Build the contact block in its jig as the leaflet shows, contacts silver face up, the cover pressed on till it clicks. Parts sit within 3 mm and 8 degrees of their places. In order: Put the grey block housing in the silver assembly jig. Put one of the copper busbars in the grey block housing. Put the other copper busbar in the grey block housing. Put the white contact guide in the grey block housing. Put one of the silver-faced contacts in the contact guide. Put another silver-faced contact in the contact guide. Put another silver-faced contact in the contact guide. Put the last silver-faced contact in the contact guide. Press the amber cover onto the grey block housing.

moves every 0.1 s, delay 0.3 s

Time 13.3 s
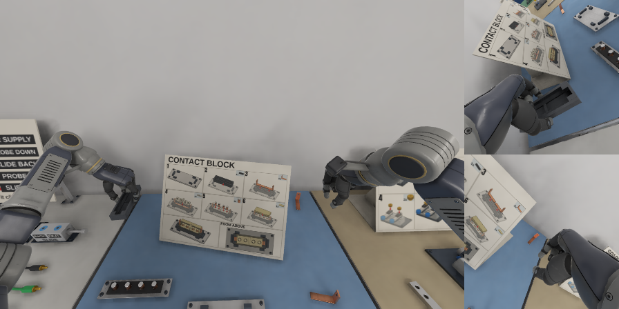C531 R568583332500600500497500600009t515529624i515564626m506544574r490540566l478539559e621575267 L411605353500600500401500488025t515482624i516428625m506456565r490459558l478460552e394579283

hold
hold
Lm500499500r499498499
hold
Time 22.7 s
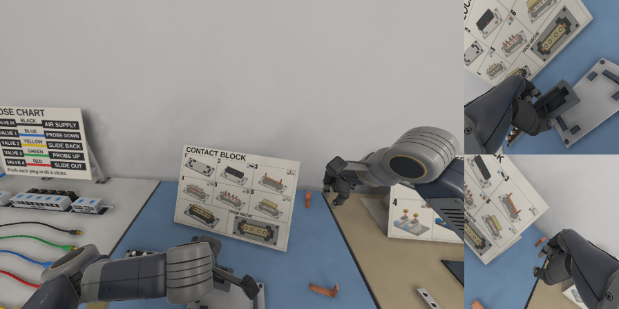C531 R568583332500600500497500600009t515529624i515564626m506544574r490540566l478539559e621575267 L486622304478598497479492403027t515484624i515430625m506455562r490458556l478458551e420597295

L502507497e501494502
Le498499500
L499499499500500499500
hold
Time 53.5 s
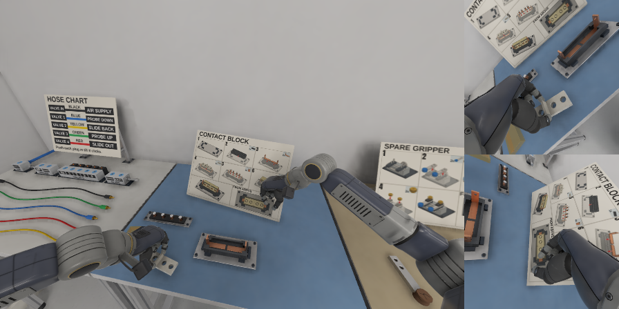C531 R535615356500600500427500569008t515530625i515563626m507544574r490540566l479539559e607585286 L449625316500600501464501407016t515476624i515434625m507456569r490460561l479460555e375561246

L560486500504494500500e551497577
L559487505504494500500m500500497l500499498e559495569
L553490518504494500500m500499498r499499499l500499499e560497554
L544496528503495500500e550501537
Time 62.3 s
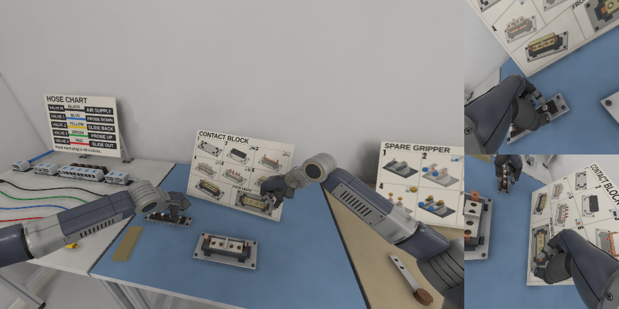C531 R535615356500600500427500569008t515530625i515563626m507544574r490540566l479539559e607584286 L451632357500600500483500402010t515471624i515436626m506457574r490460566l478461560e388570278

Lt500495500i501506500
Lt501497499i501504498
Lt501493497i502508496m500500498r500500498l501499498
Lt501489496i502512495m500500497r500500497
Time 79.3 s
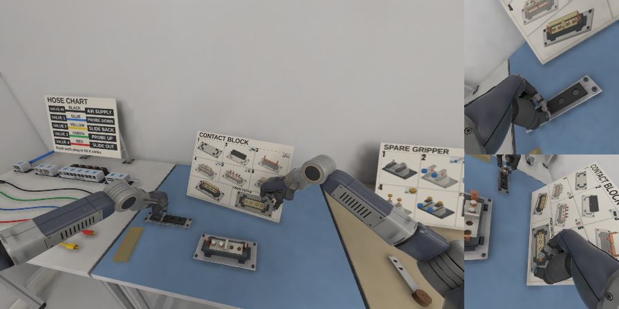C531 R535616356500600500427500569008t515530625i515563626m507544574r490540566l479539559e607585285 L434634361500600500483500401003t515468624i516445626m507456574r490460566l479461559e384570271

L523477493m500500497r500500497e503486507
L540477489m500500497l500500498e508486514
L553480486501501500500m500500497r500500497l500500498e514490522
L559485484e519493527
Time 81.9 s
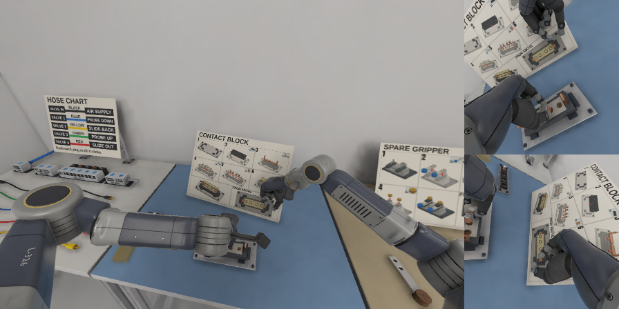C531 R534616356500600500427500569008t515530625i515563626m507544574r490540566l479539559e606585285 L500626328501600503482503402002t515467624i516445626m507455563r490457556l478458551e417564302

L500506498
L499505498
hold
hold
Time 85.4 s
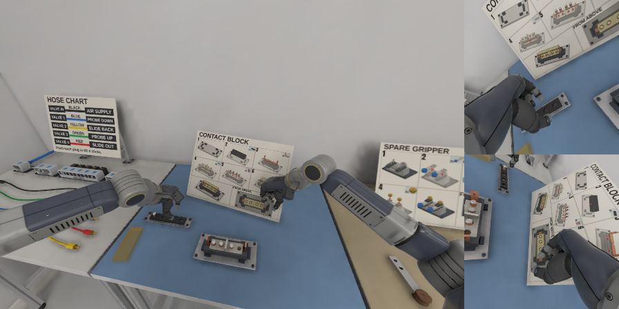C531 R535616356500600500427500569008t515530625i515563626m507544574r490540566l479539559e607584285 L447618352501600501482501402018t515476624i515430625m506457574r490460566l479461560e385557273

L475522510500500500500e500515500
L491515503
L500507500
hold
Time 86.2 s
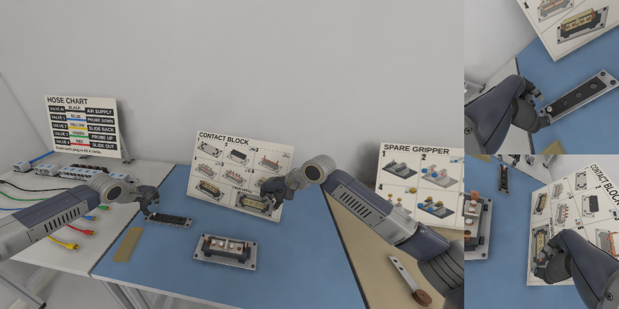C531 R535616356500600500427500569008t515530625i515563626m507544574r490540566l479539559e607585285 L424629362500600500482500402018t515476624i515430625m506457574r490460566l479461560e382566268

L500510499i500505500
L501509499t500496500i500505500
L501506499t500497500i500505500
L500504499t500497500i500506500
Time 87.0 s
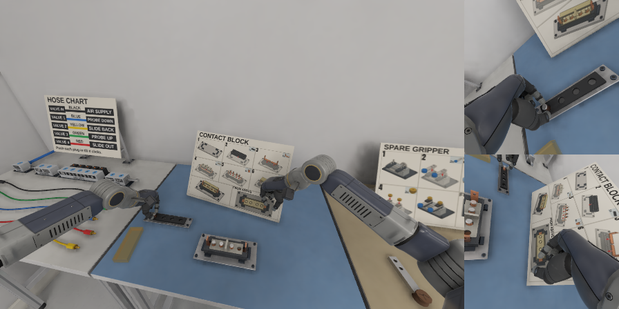C531 R535616356500600500427500569008t515530625i515563626m507544574r490540566l479539559e607585285 L424634362500600500482500402006t515469624i516440626m506457574r490460566l479461560e382569268

Lt500499500i500504499
L501499498t500495498i501508497m500500499r500500499l500500499
L501495498t501491497i502512495m500500497r500500497l500500497
L502490498t501489496i502512495l501500497
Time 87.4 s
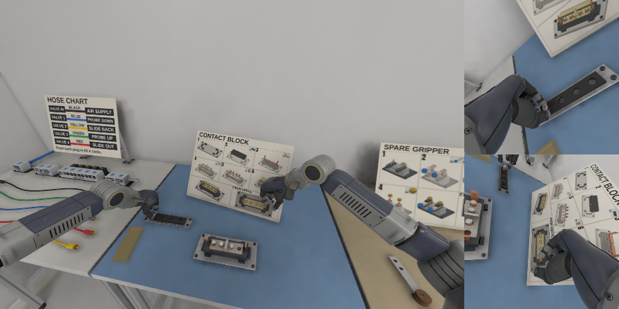C531 R535616356500600500427500569008t515530625i515563626m507544574r490540566l479539559e607585285 L424634362500600500482500402002t515467625i516443627m506457574r490460566l479461560e382569268

L513481493t501488497i502512496m500500497r500500497
L528473487m500500497r500500497l501499497e502480506
L544473481m500500497e505478510
L557477475m500500497r500500497l500500498e509482515
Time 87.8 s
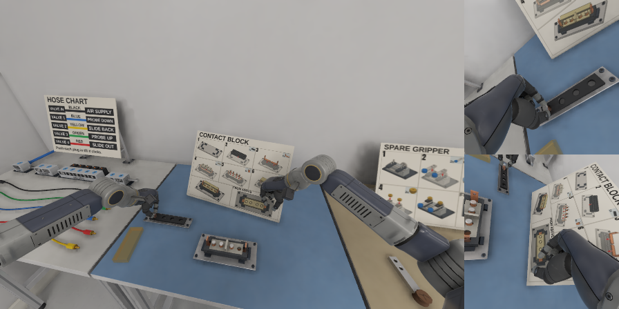C531 R535616356500600500427500569008t515530625i515563626m507544574r490540566l479539559e607585285 L425631361500600500482500402001t515467624i516445625m506457571r490460563l479461557e382569268

L563481473501500500500m500500497r500500497l500500498e512487520
L563483472e518489526
L563484472m500500497r500499497l500499498e522489530
L563485472e530491535
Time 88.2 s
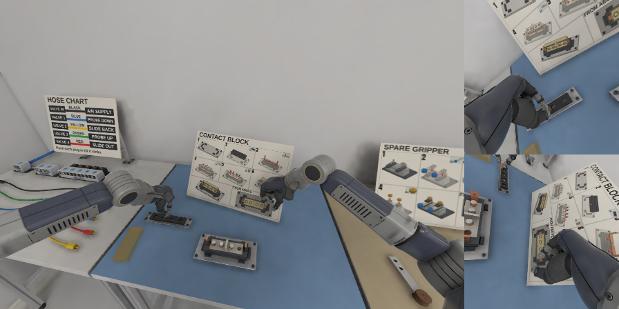C531 R535616356500600500427500569008t515530625i515563626m507544574r490540566l479539559e607584285 L446621353500600501482501402001t515466624i516445626m506457567r490460560l479460554e383560271

L564485472501500500500e535491537
L564489472m500499498r499499499l500499499e542493538
L563497472e551497538
L560507473e553502534
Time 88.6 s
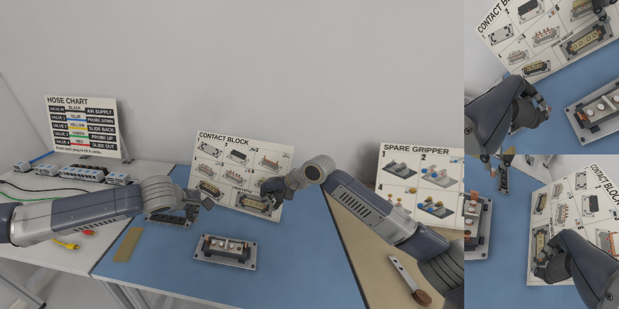C531 R535616356500600500427500569008t515530625i515563626m507544574r490540566l479539559e607585285 L474614341500600502482502402001t515466624i516445626m506456564r490459557l479459552e393556283

L547524478r500498499e546513526
L531536485e532521517
L514530492501501499500e516518508
L503517497
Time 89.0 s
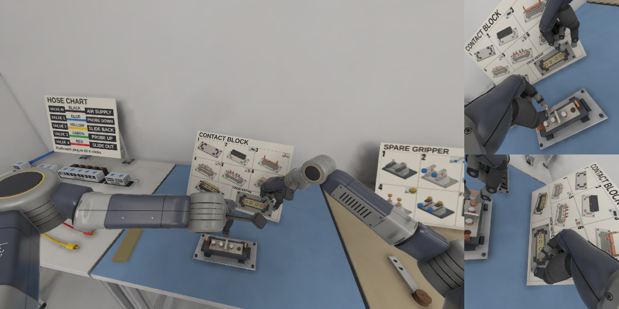C531 R534616356500600500427500569008t515530625i515563626m507544574r490540566l479539559e606585285 L500615330500600503482503402002t515466624i516445626m506455563r490458556l478458551e414553300

L499506499
L499502499500500500500
hold
hold
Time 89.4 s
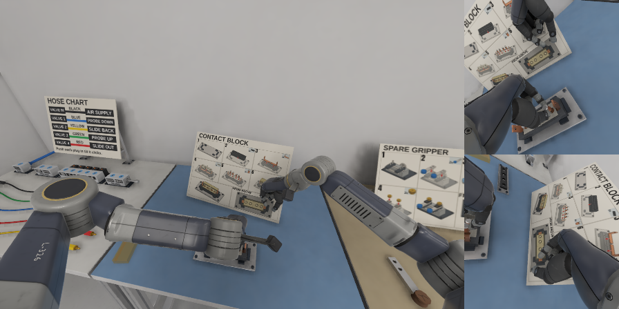C531 R534617356500600500427500569008t515530625i515563626m507544574r490540566l479539559e606585285 L506627327501600503482503402002t515466624i516445626m506455563r490457556l478458551e423561304

L499502500
L499505500499500500500
L499505500
L499505499
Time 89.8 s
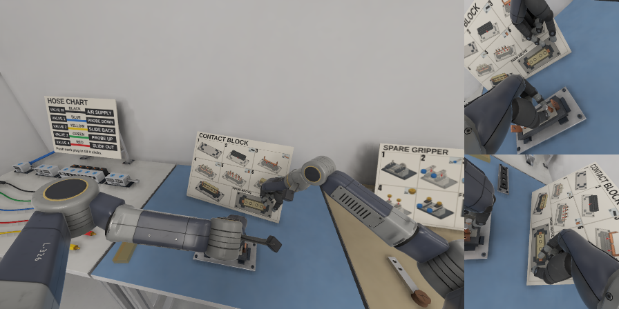C531 R534617356500600500427500569008t515530625i515563626m507544574r490540566l479539559e606585285 L506627327500600503482503402002t515466624i516445626m506455563r490457556l478458551e423562304

L499506499
L499506499
hold
hold
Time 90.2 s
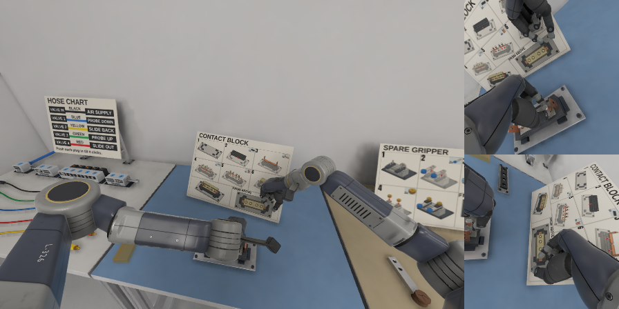C531 R534617356500600500427500569008t515530625i515563626m507544574r490540566l479539559e606585285 L506630327500600502482502402002t515466624i516445626m506455563r490457556l478458551e423563304

Lt502488496
hold
L500500499t501491497i501509497
Lt500497499i500503499
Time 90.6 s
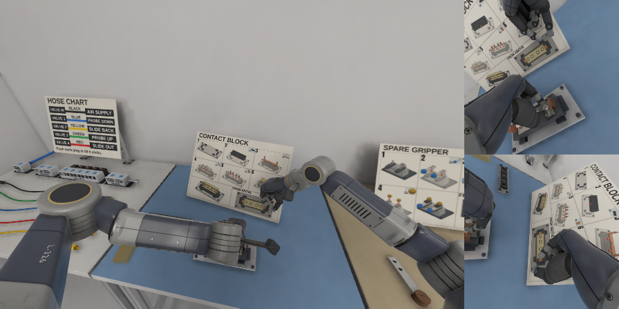C531 R534617356500600500427500569008t515530625i515563626m507544574r490540566l479539559e606585285 L506631327500600502482502402002t515466624i516445626m506455563r490457556l478458551e423565304

L499501499t500501500i500499500
L499500499t500502500i500498500
Lt500503500i500497500
Lt500504500i500496500
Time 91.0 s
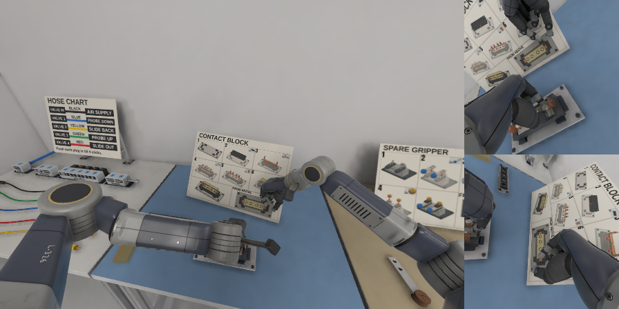C531 R534617356500600500427500569008t515530625i515563626m507544574r490540566l479539559e606585285 L506631327500600502482502402002t515467624i516444626m506455563r490457556l478458551e424565304

L500499499t500512500i499486499m500499503r500502503l500501501
L500495499t500523500i499479500m500501504r500501503l501502505
L499491498t500535499i499469499m500501508r500502506l500501504
L498488499t500519499i500481499m500500506r500501503l500501503e499490499
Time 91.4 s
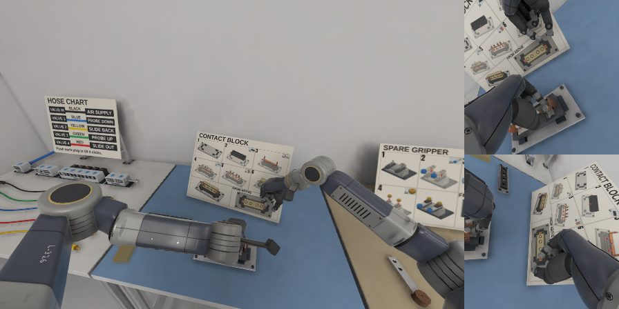C531 R534617356500600500427500569008t515530625i515563626m507544574r490540566l479539559e606585285 L506632328500600502482502402007t515470624i516441626m506455563r490457556l478458551e423565304

L494487500501502500500t500504500i500492500m500500506l500500502
L476485501500508500500m500500504r500500502
L456484502500515500500t500496501l500500502
L442489503500521500500r500500502e430485454
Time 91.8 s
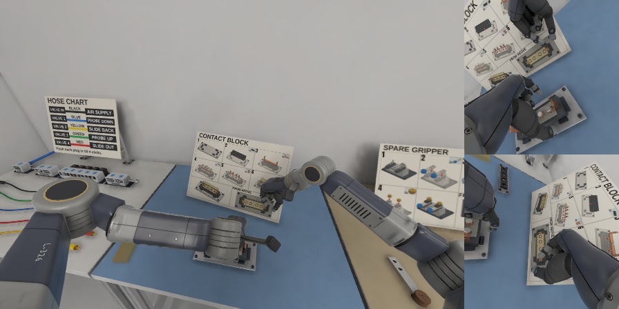C531 R534617356500600500427500569008t515530625i515563626m507544574r490540566l479539559e606585285 L506628328500600502481502402050t515499624i515412625m506456571r490459561l478460556e423562304

L438494503500525500500t500499500r500500502l500500502e433480443
L446498502500523500500r500500502e451478447
L456499502500520500500r500500502l501500501e468483457
L462500503499519500500e477492465
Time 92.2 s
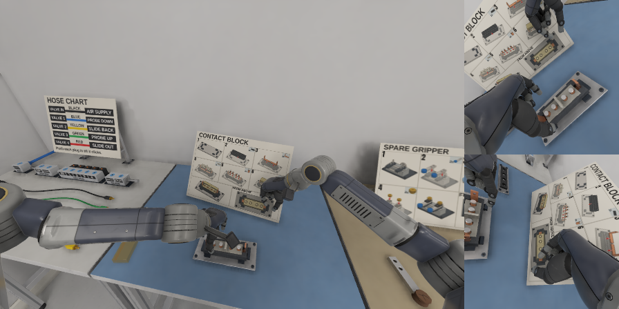C531 R535616356500600500427500569008t515530625i515563626m507544574r490540566l479539559e607585285 L486622329500600502458502410045t515494625i515413626m506456574r490459563l478460558e402556292

L463501503499519500500r500501501l501501501
L462501503500518500500e480526471
L462500502500519500500e482545473
L457500502500522500500e489558478
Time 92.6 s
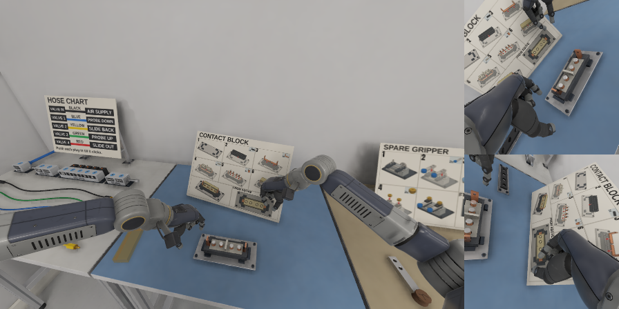C531 R535616356500600500427500569008t515530625i515563626m507544574r490540566l479539559e607585285 L467622330501600501432502427045t515494625i515413626m506456574r490459565l479460559e385549272

L448501502500526501500e495551483
L441503503500529501500e500530492
L438505503499529501500e503514503
L440507504499526501500e505506511
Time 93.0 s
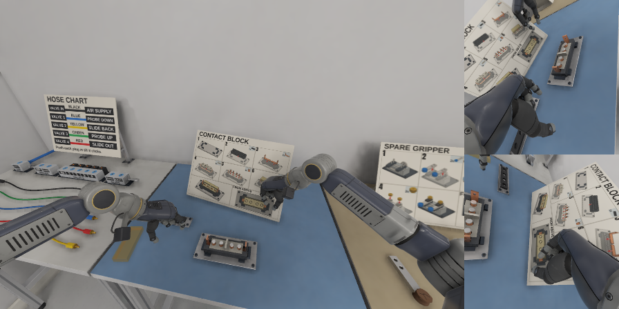C531 R535616356500600500427500569008t515530625i515563626m507544574r490540566l479539559e607585286 L448621332502600501413502450045t515494625i515413626m506456574r490460566l479461560e378566259

L444512504500522502500e506502515
L459515502500516502500e506502515
L479514500499509502500e505502511
L494509499499504502500
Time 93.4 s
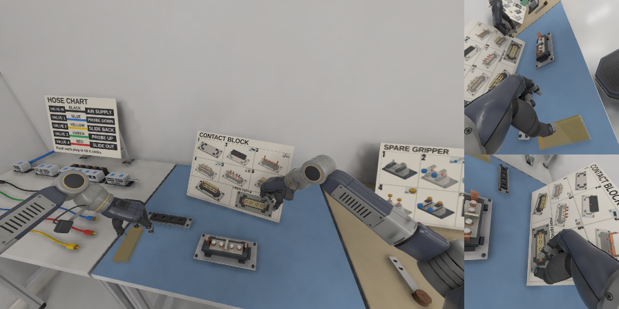C531 R535616356500600500427500569008t515530625i515563626m507544574r490540566l479539559e607585285 L425624333502600501401502484045t515494625i515413626m506456574r490460566l479461560e379575258

L499504499
hold
hold
hold
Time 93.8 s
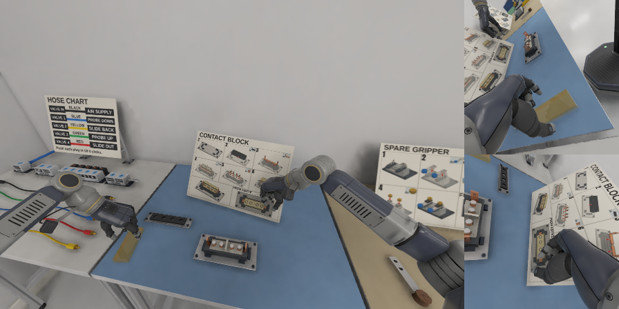C531 R535616356500600500427500569008t515530625i515563626m507544574r490540566l479539559e607585285 L413630334501600500400501499045t515494625i515413626m506456574r490460566l479461560e380577262

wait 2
L501499499
hold
L501499500
hold
L501499499
Lt500497500i500502500
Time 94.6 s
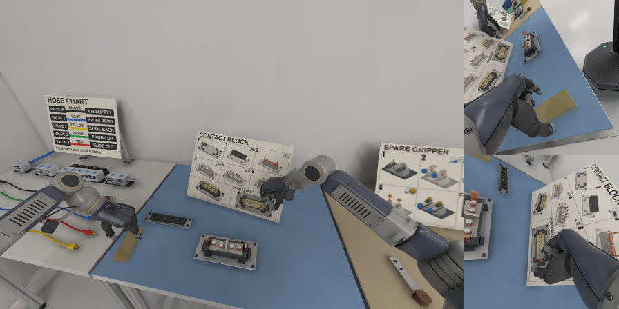C531 R535616356500600500427500569008t515530625i515563626m507544574r490540566l479539559e607585285 L413630334500600500400500500045t515494625i515413626m506456574r490460566l479461560e380577262

L501504499t500496500i500503500
L501509499
L501511499t500497500i500503500
L500510499500499500500t500497500i500503500
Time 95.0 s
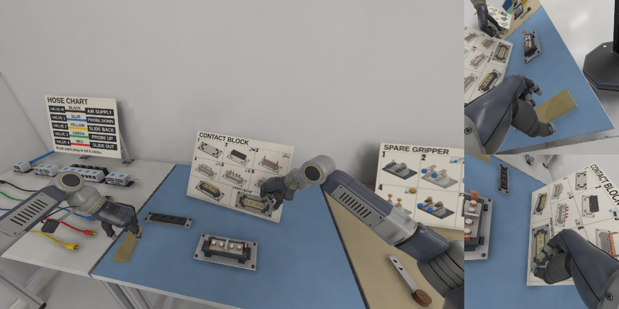C531 R535616356500600500427500569008t515530625i515563626m507544574r490540566l479539559e607585285 L413630334500600500400500499043t515493625i515414626m506456574r490460566l479461560e380577262

L500508499t500497500i500504500
L500506499t500497500i500504500
L501504499t500497500i500504500
L501503499t500497500i500505500
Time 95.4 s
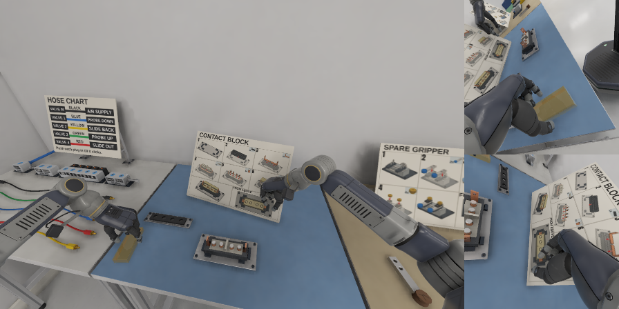C531 R535616356500600500427500569008t515530625i515563626m507544574r490540566l479539559e607585285 L413635334500600500400500499037t515489625i515418626m506456574r490460566l479461560e381579262

Lt500496500i500505500
Lt500496500i500506500
Lt500496500i500506500
Lt500496500i500506499
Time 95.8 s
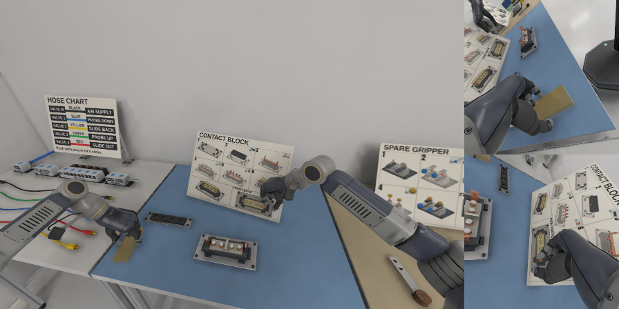C531 R535616356500600500427500569008t515530625i515563626m507544574r490540566l479539559e607585285 L413637334501600500400501499031t515485625i515423626m506456574r490460566l479461560e381581262

Lt501485497i502516496m500500498r500499498l500499498
Lt502474493i503526492m500500497r500500497l501500497
L500495499t502470492i503527491m500500497r500500497l501500497
L503491499500498500500t503469492i504528491m500500497r500500497l501500497
L515484498500494500500t502470492m500500497r500500497e496491495
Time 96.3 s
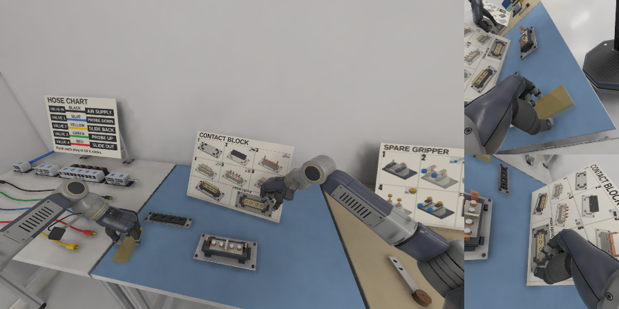C531 R535616356500600500427500569008t515530625i515563626m507544574r490540566l479539559e607585285 L413637334500600500400500499027t515484625i515427626m506456574r490460566l479461559e381581262

L529478497501488500500m500500497r500500497l500500498
L543477495500481501500m500500497r500500497l500500498
L554480495500476500500e495491491
L559484495500472500500t504470492i502529491m500500497r500499497l500499498e496487495
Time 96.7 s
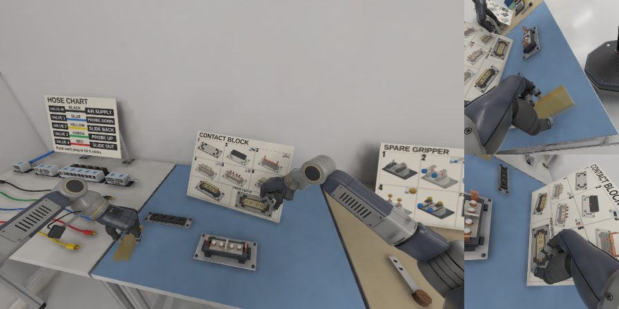C531 R535616356500600500427500569008t515530625i515563626m507544574r490540566l479539559e607585285 L416633334500600500400500495026t515482624i516428625m506456569r490460562l479461556e380579261

L558486495500470500500e498478503
L552488496501472499500m500500497l500499498e501474510
L547491496501475499500e505471518
L544491496500476500500m500499498r499499499l500499499e510470526
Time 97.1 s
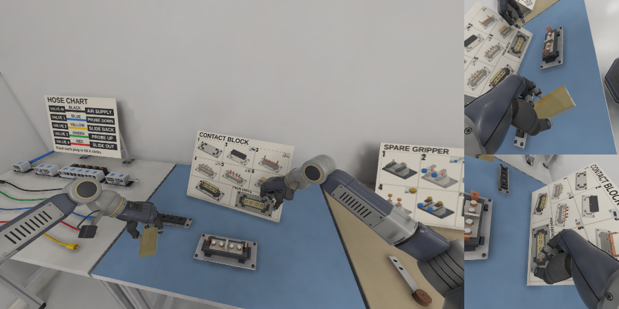C531 R535616356500600500427500569008t515530625i515563626m507544574r490540566l479539559e607585285 L438625333499600500408499461026t514482624i517428625m506456566r490460559l479460553e378574257

Re498502501 L544491496500477500500e515485532
L544492496500477499500e520509537
Re499503501 L548492496500475499500r500498499l500499500e529516545
L553491497501473500500
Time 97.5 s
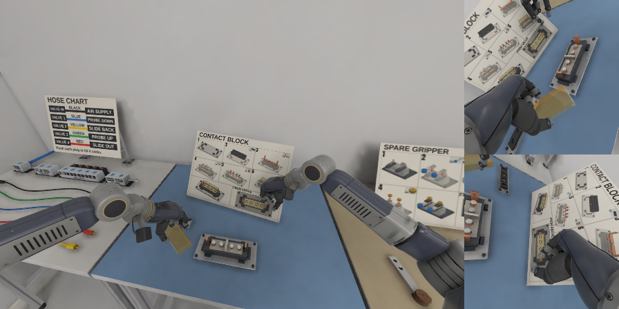C531 R535617356500600500427500569008t515530625i515563626m507544574r490540566l479539559e607585285 L459621331499600500430499429026t515482624i515428625m506456563r490459557l479459551e380561265

L555495496501475500500
L552501496501479500500e559499550
L538507496500485500500e548503533
L518509497500492500500e523504515
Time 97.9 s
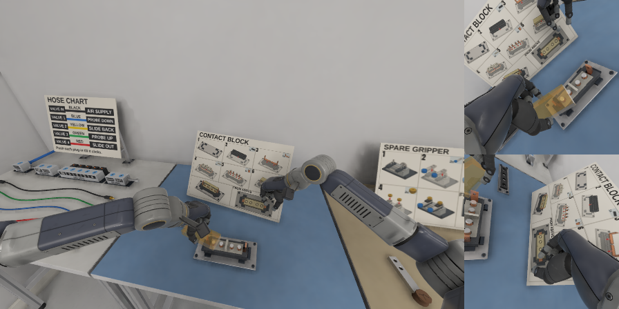C531 R535616356500600500427500569008t515530625i515563626m507544574r490540566l479539559e607585285 L480617330500600500460499408026t515482624i515428625m506455563r490457556l478458551e393564284

L504507498
L499503499
hold
hold
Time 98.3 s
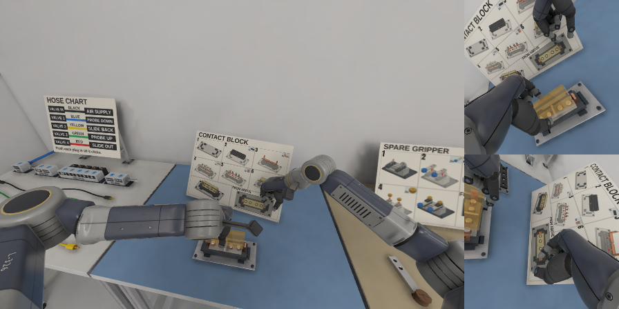C531 R534616356500600500427500569008t515530625i515563626m507544574r490540566l479539559e606585285 L496619329499600500482500402026t515482624i515428625m506455563r490457556l478458551e411564299

hold
hold
hold
L498499498
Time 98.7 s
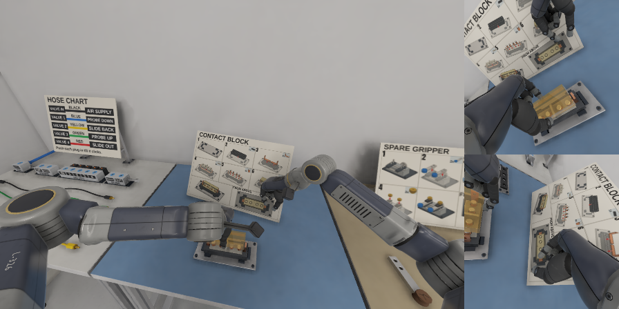C531 R535616356500600500427500569008t515530625i515563626m507544574r490540566l479539559e606585285 L496620329500600500482500402026t515482624i515428625m506455563r490457556l478458551e413565300

hold
hold
hold
L499503500500500499500
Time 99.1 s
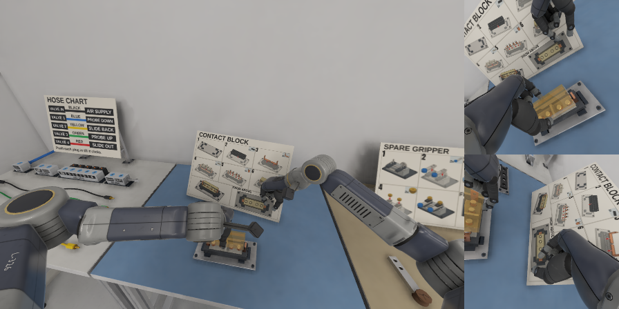C531 R535616356500600500427500569008t515530625i515563626m507544574r490540566l479539559e606585285 L496620329500600500482500402026t515482624i515428625m506455563r490457556l478458551e412565299

L499507500499500498500
L499510500
L499510499
L500510499t501470492
L500510499
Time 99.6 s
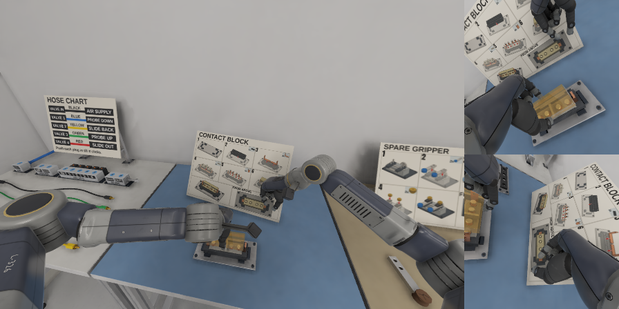C531 R534616356500600500427500569008t515530625i515563626m507544574r490540566l479539559e606585285 L496623329501600499482499402026t515482624i515428625m506455563r490457556l478458551e411566299

L500509499
L500506499
L500506499
L499506499
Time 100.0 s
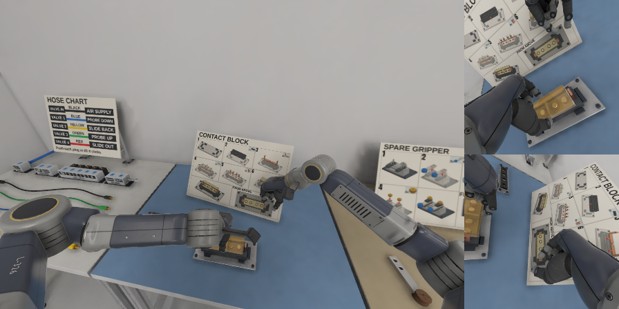C531 R534616356500600500427500569008t515530625i515563626m507544574r490540566l479539559e606585285 L496627329501600499482499402026t514482624i515428625m506455563r490457556l478458551e411569299

L499506499e500500500
L499509499
L499512499
L499514499
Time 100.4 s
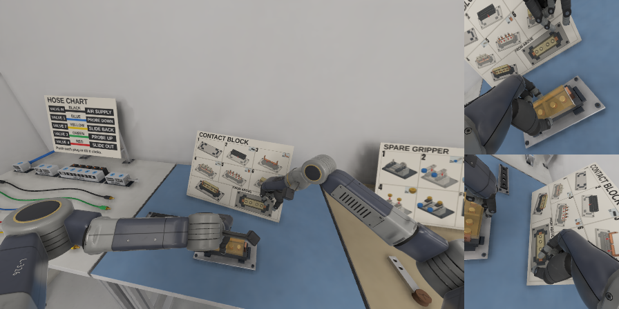C531 R534616356500600500427500569008t515530625i515563626m507544574r490540566l479539559e606585286 L496629330502600500482500402026t514482624i515428625m506455563r490457556l478458551e411571299

L499514499
hold
L498508499
L498503498
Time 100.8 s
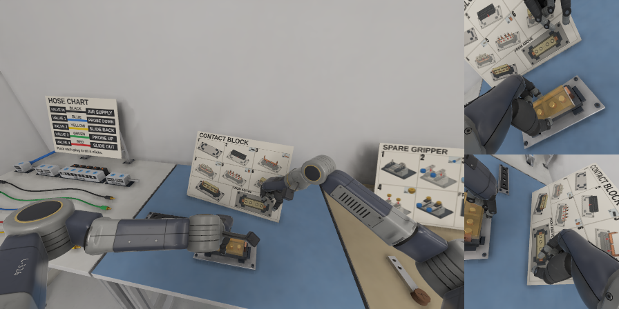C531 R535616357500600500427500569008t515530625i515563626m507544574r490540566l479539559e606586286 L496630331502600500482500402026t513483624i515428625m506455563r490457556l478458551e412571300

L499499498
L499497498
L499496498
hold
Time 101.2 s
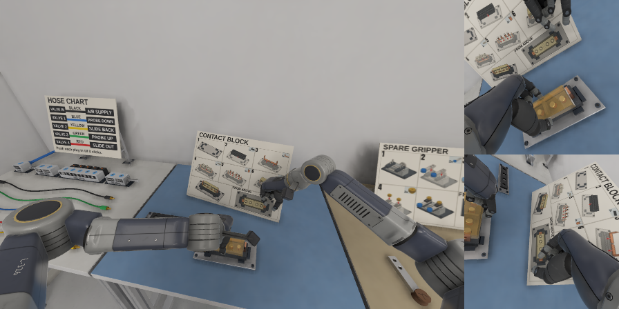C531 R534616357500600500427500569008t515530625i515563626m507544574r490540566l479539559e606585286 L496630330502600499482500402026t514483624i515429625m506455563r490457556l478458551e411571299

Lt503471492i504529490
hold
hold
hold
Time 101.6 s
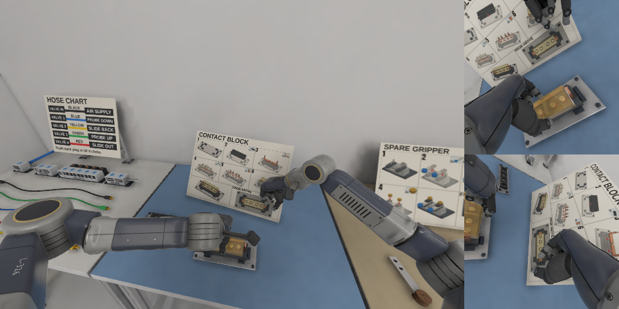C531 R534616356500600500427500569008t515530625i515563626m507544574r490540566l479539559e606585285 L496629329501600499482499402026t514482624i515428625m506455563r490457556l478458551e411571298

Lt502485498i503515497
L499499499t499500500i500501500
Lt500501500i500499500
Lt500502500i500497500
Lt500503500i500497500
L500498499t501506500i500492500m500501503r500501502l500501501
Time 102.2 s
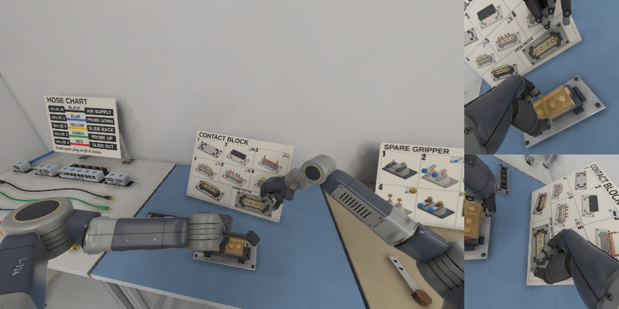C531 R535616356500600500427500569008t515530625i515563626m507544574r490540566l479539559e606585285 L496629329501600499482499402028t513483624i515427626m506455563r490457556l478458551e411571298

L500495499t501513500i500485500m500501507r500504504l501502505
L499492499t501510500m500502507r500501505l500501503
L498488498m500501507r500501503l501501505e499490500
L495484496i501498500m500500505r500499504l501501504
